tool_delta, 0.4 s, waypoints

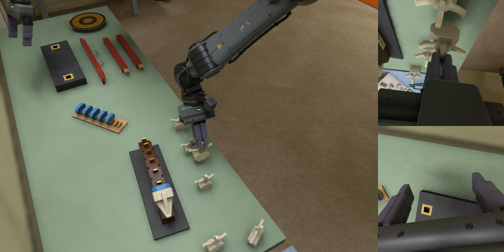R -606 599 1012, -22 91 -35, -76 7 65, 94. L 41 710 618, 18 87 -46, 93 0 37, 7. Base. Camera 809, 0 72 69, 100 0 0

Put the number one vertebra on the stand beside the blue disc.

R500500500 L394402461505526502493 B500500500
